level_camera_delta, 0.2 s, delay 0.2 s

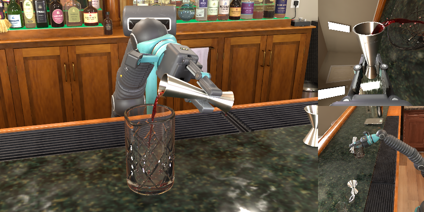R 82 210 577, 44 30 -85, -36 92 13, 20. Camera 1347, 0 36 93, 100 0 0

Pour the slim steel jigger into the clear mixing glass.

R499485499505500477480
